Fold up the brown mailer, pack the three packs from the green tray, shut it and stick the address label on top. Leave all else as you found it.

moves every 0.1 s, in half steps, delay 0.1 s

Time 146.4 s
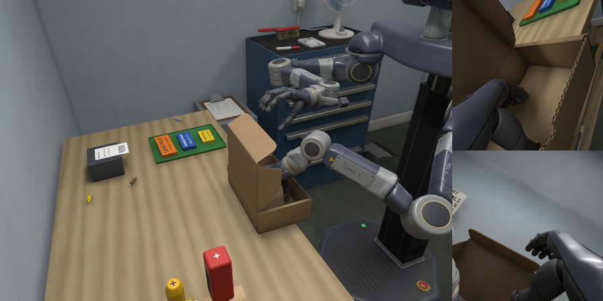C533 R529612460433557452447418477074t515502625i521591625m504591625r488592622l473593607e549611564 L523667440494600499597505476087t515505624i521402626m504403627r488401622l473402606e607642385

R502508540522508470500 L496490505502464510500m500498499e487504514
R497510542521506472500e515460526 L492492503500464511500
R496512544521506472500e516462529 L490492502500464511500
R495512546522508470500e518468528 L488492503501464512500e490500513
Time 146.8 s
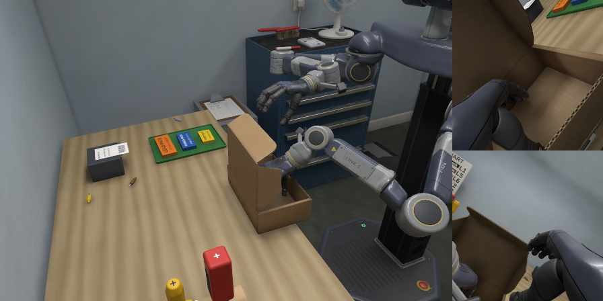C533 R529615470445577467429437469075t515502624i521592625m504592625r488592622l473594607e552603570 L521665441487599497599513504088t515505624i521402626m504402626r488401622l473402606e604643388

R492514549522508470500e520474529 L487494501501464512500e481502529
R490518552522508470500e522480529 L483496499500466509500
R488518556519506471500e527488534 L468498493500480504500
R486520562519506471500e529494534 L454498486499494502500
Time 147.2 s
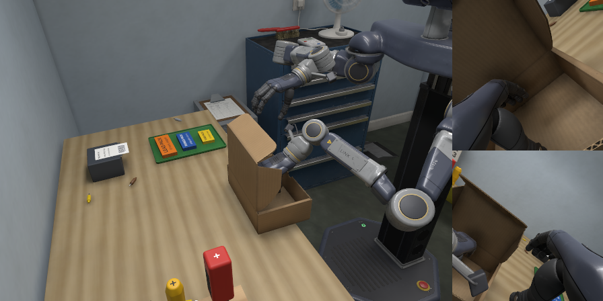C533 R527619482463592484416460465075t515502624i521592625m504592625r488592622l473594607e557598577 L517664441481598494594520529088t515505624i521402626m504402626r488401622l473402606e599643394

R485522570520508469500e530498537 L447498481
R483526578518508469500e535504539 L447500481
R483528584515506472500e542512543 L447500481
R483530589510504476500e549522543 L446498483
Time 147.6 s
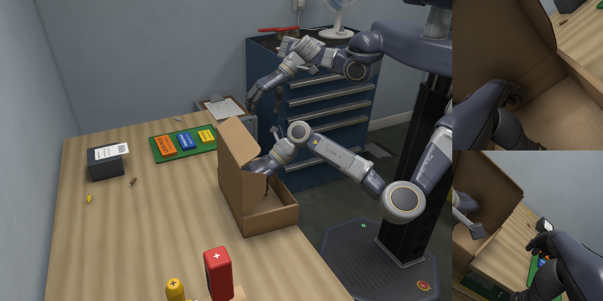C533 R524624499485599498407485465075t515502624i521592625m504592625r488592622l473594607e565599586 L505664436481598493593520530088t515505624i521402626m504402626r488401622l473402606e595639396

R483530593506504481500e554528541 L446498483
R485530594505504485500e559534544 L454492484t500496500i500504500m500503500r500503500l500504502
R485530594500502491500e567544541 L489460495t500495500m500504500r500504500
R486528586495500496500e568548534 L524426504500498504500i500504500r500504500
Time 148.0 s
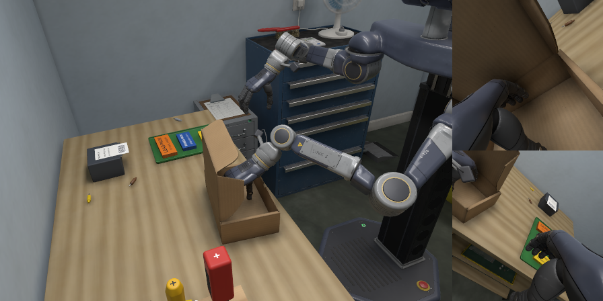C533 R520632520499600503406500467075t515502624i521592625m504592625r488592622l473594607e579607596 L494662433481598493593520530084t515503625i521404626m504403626r488402622l473404607e591634398

R495516552496500498500e542530519 L544410500i500501500m500499500r500505500
R500504515 L550416491498500504500t500490501i500505501m500502500r500503500
L566438479t500498500i500502500m500503500
L585460470499500502500t500490501i500504501m500503500
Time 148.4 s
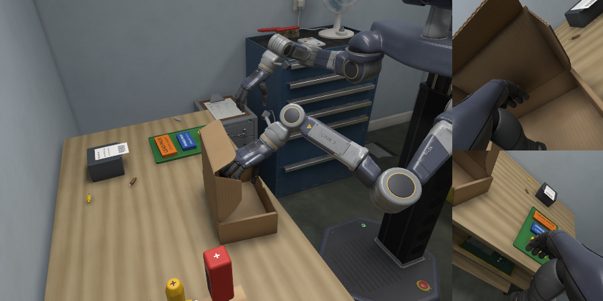C533 R518635529500600500406500467075t515502624i521592625m504592625r488592622l473594607e585611598 L503644433478597493592524530074t515496625i521408626m504405626r488407622l473406608e593631392

L593474462t500503499i500499499e545516452
L595482457499500502500t500493500i500502500m500502500e552518451
L590488445t500505499i500499499m500501499e560522452
R503498499 L579492434500498500500e568524454
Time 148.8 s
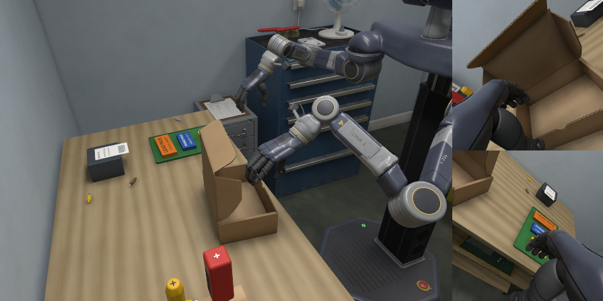C533 R518635529500600500406500467075t515502624i521592625m504592625r488592622l473594607e585611598 L523639425475597492592526530069t515493625i521410626m504408626r488407622l473406608e605635381

L572494425499498502500m500499500e576524457
L570496421i500499500e582526462
L566496420e584526467
L564496419499500502500e590524474
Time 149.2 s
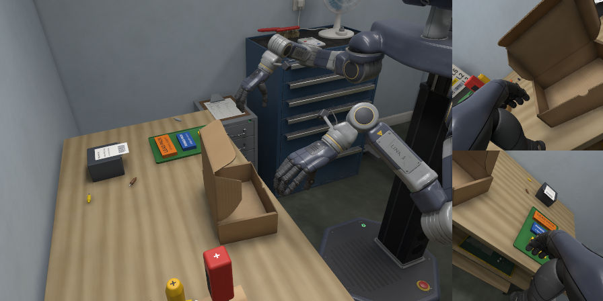C533 R518635529500600500406500467075t515502624i521592625m504592625r488592622l473594607e585611598 L538637408474596491591527531074t515498624i521408625m504408625r488407622l473406608e623641373

L564496419
L564494419499500502500
L562496418499500502500
L562496418499500502500e587520506
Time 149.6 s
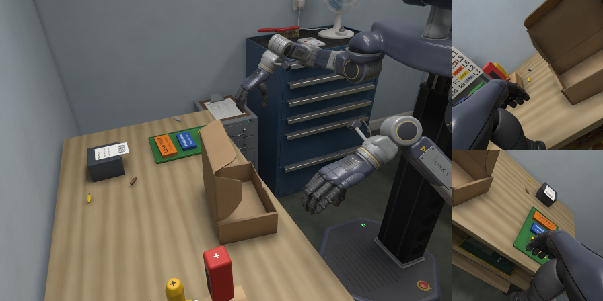C533 R518635529500600500406500467075t515502624i521592625m504592625r488592622l473594607e585611598 L552636390472596491591529530074t515498624i521408625m504408625r488407622l473406608e643647371

L563496421499498502500e581516509
L564496419499498502500e574516515
L564496419499500502500e568516519
L562496418498500504500e560512522
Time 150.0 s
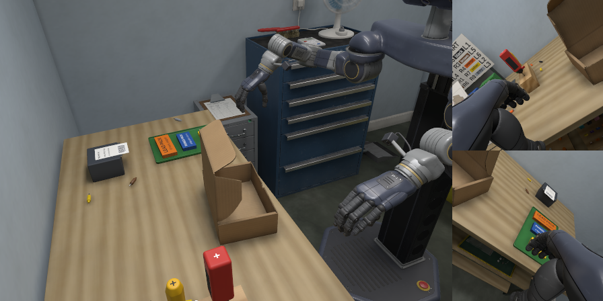C533 R518635529500600500406500467075t515502624i521592625m504592625r488592622l473594607e585611598 L566636372471595490590531531074t515498624i521408625m504408625r488407622l473406608e661651375

L561496420
L563496421499500502500
L563496421499498502500
L559496425499498502500
